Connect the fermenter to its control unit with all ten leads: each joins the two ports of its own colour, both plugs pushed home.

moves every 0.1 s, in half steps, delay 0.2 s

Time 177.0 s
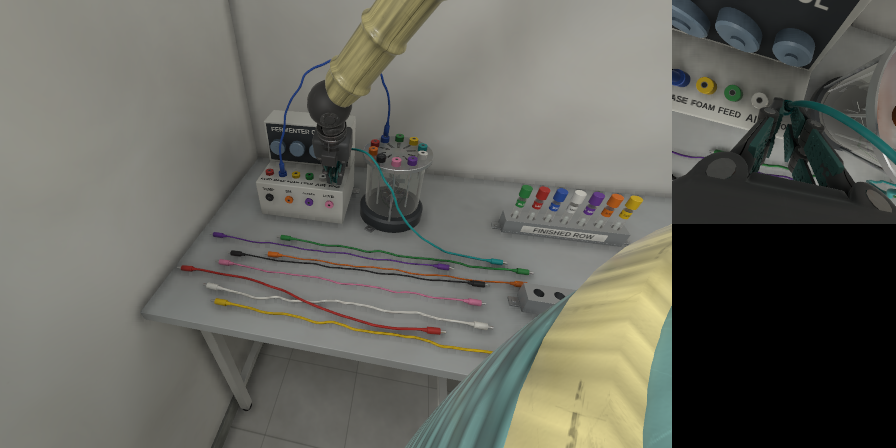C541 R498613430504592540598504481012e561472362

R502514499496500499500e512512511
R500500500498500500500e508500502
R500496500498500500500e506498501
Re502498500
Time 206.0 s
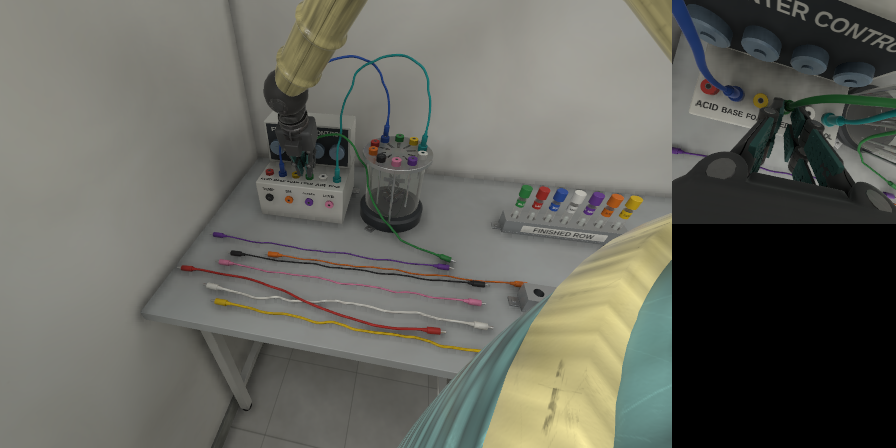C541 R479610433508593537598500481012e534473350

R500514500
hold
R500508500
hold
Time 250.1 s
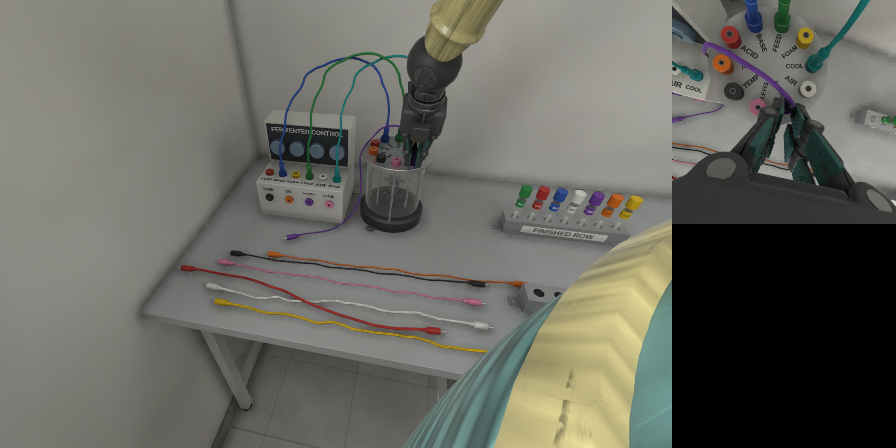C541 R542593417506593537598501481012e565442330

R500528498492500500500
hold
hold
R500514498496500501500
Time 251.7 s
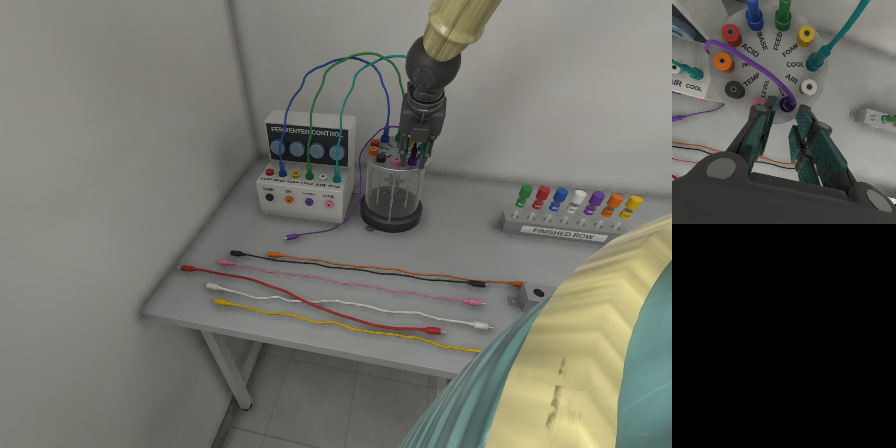C541 R542591415507593537598500481027e565441329

R493412461500498500500
R489408458498496500500
R474416451497490497500
R456434441495480495500e554476453
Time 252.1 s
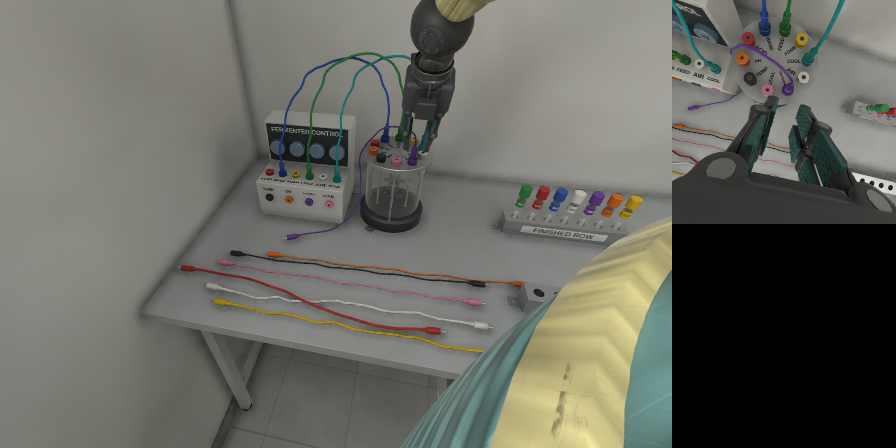C541 R540575406506593537598500482027e573433317

R443462436495470495500e541486473
R438488439493466494500e526496494
R437506444494464492500e512502509
R436518448494462492500e504508519
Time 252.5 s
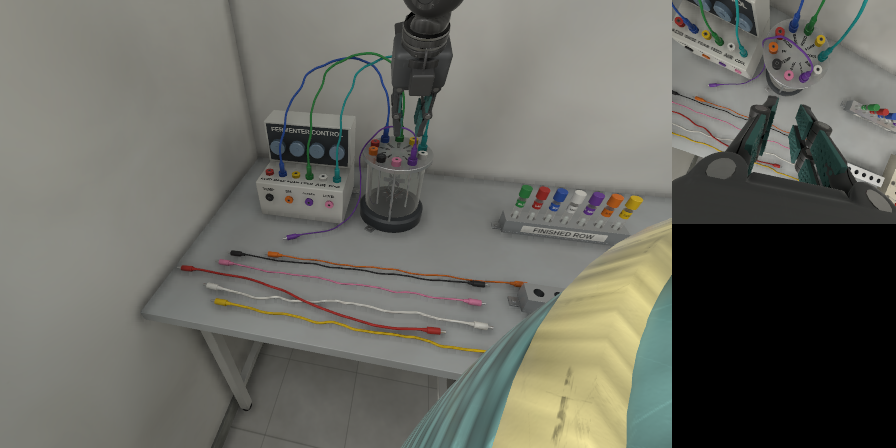C541 R530563393503593535600497499027e584427306

R438522449491464494500e498510526
R440524449491464494500e493512529
R441526454493464494500e490514535
R442528460494464492500e489518540
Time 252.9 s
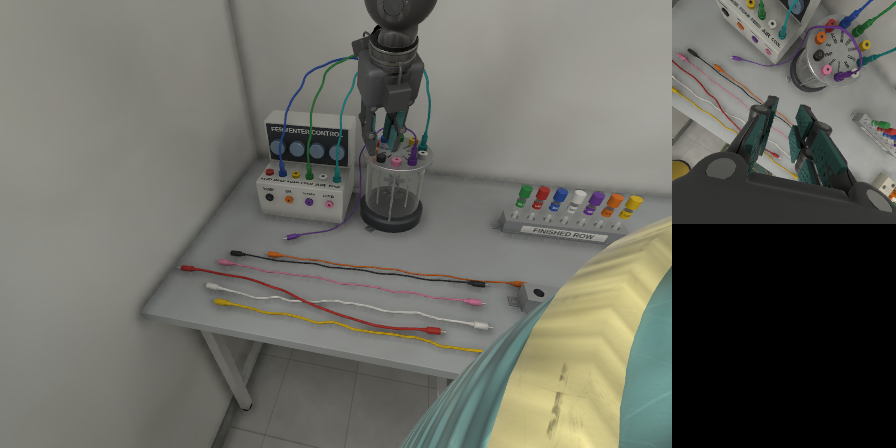C541 R517566382500595531596491526027e584428309

R442528468494464492500e487522546
R444530477493462494500e486526550
R448532484493464494500e485530556
R451534491493464494500e484534560
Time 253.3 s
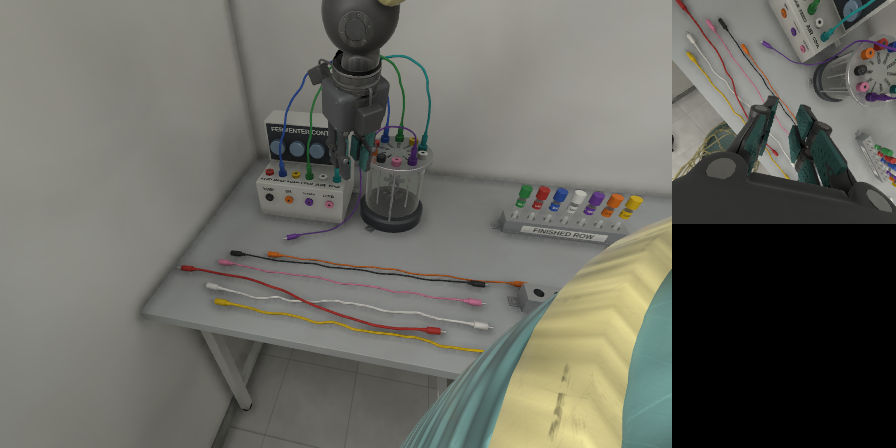C541 R504572374498596526584488552027e581432317

R451536497493464494500e484538562
R452538503493464494500
R455540510493464494500
R455542516493464494500
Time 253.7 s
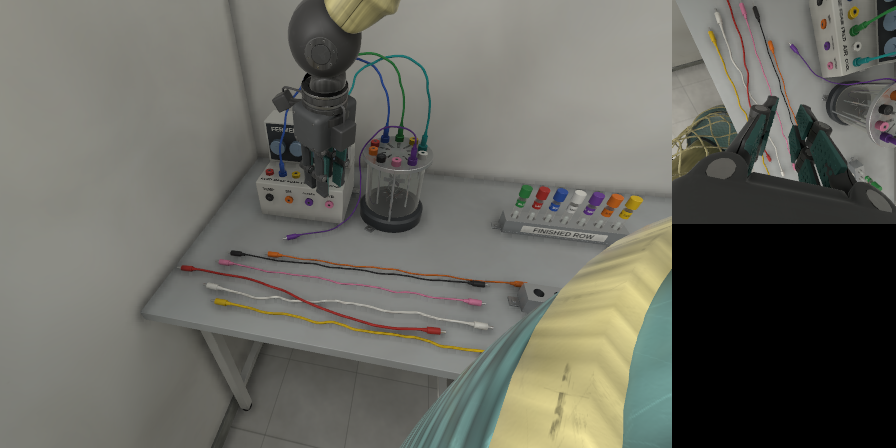C541 R493580372496598520566487574027e577439329

R458544523496464493500
R460546530496464493500
R461548536495464495500
R461548542495466495500e488572571
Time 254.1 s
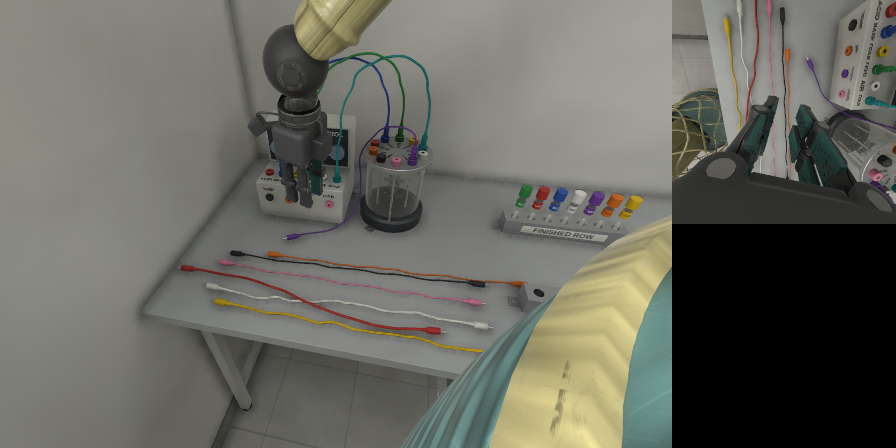C541 R483589377497599515542488590027e572450344

R465550545496466493500e485576566
R466552550496464493500e480576559
R464550549495464495500
R464550549495464495500
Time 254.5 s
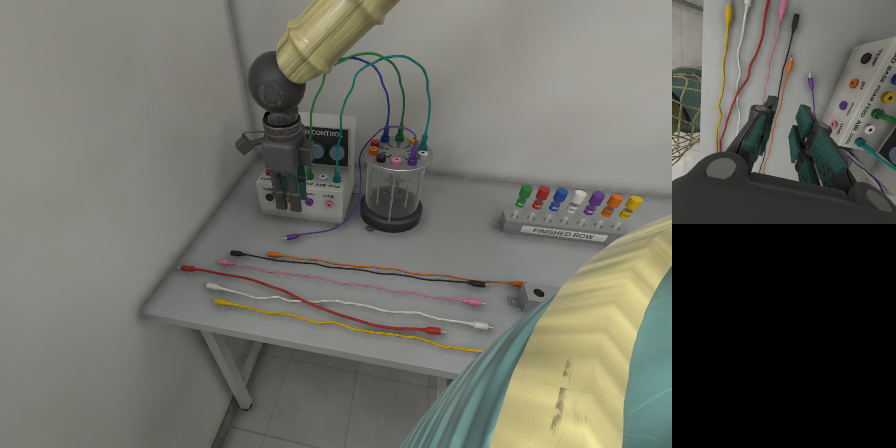C541 R475600386500600509516491598027e568466359

R466552552495464495500
R466552552496464493500
R466548550496466493500
R467544546495468495500
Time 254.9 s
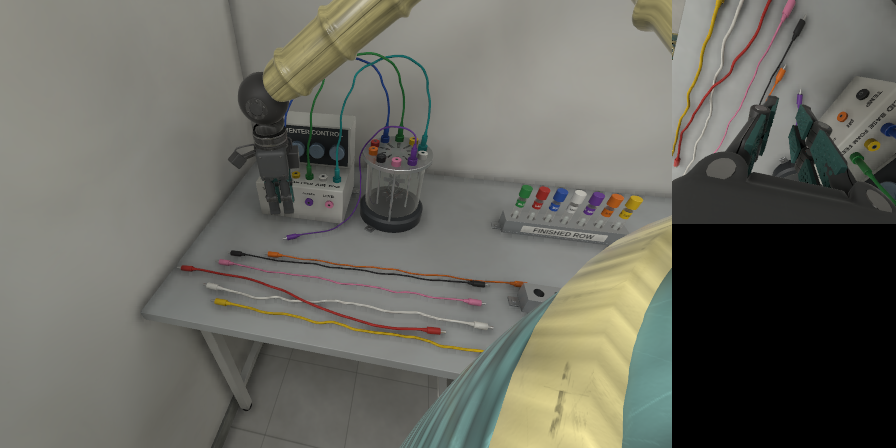C541 R468611398503600504488496599027e562484370

R476532531499476498500e479554520
R491516514500490498500
hold
hold
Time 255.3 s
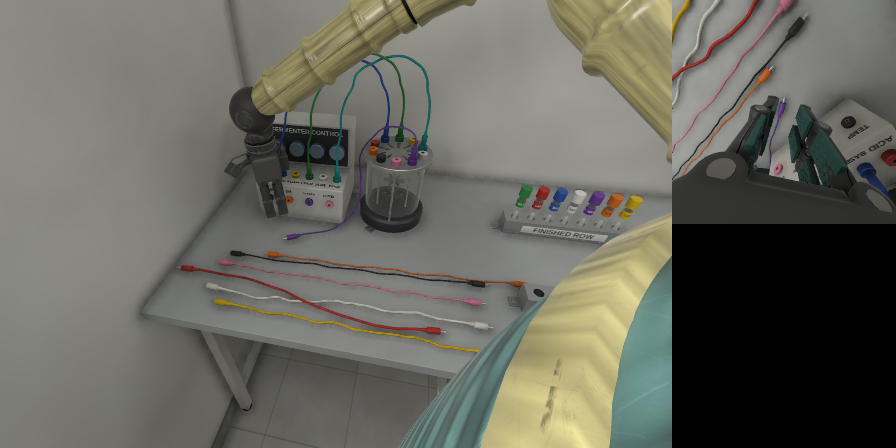C541 R462620407506600501468501595027e556499376

hold
R512520503500502500506
R523542505500506500500
R533562510502508500500
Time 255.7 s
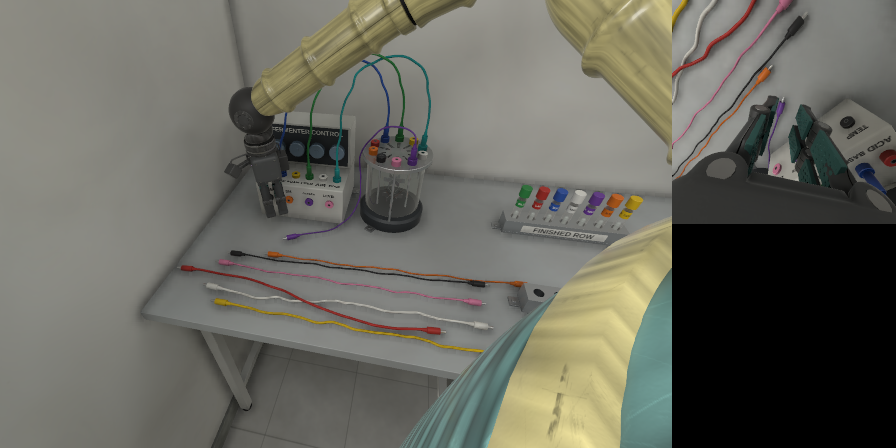C541 R462620407506600502468500595027e556499376

R539568511502508500500e513530515
R537566509500508500500
R529560507500506500500
R518548504500504500500
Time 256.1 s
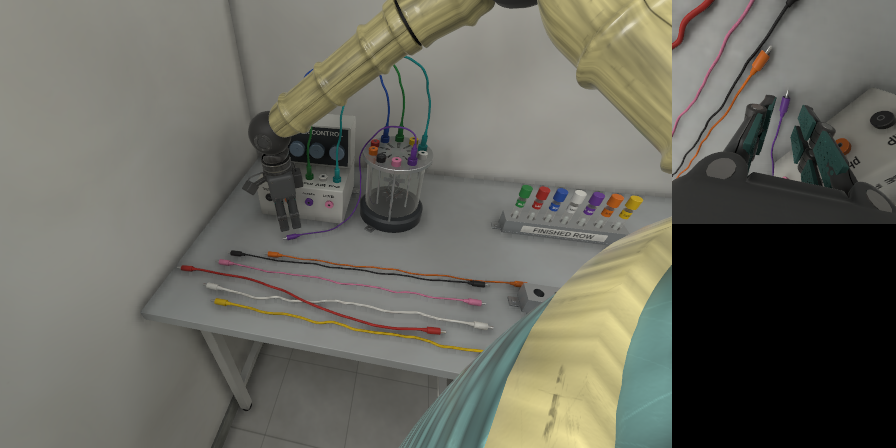C541 R470634409507600502474500596033e557504379

R504538499
R502528500
R500520500
R500510500
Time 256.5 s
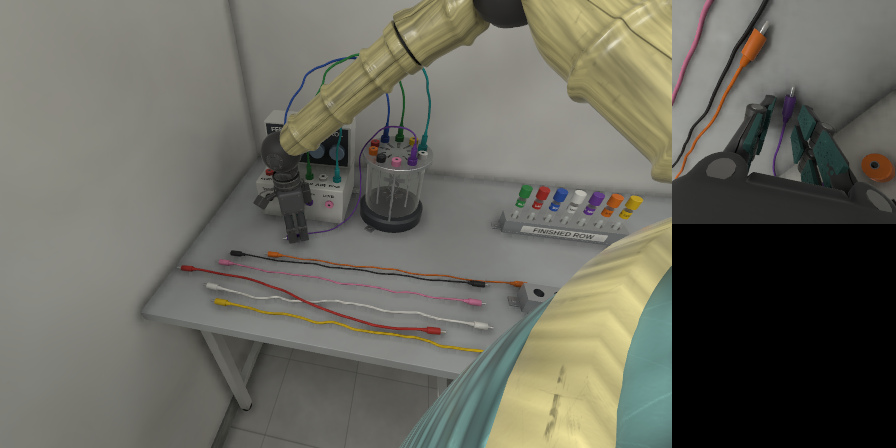C541 R473644409507600502476500597033e557510381

hold
hold
R499504498500500500468
hold
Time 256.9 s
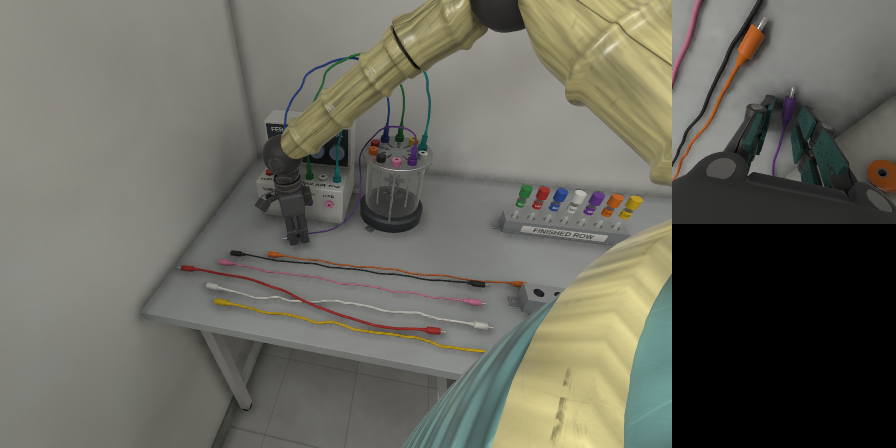C541 R473646410506600502476500597033e557511381

hold
R500504502
hold
hold
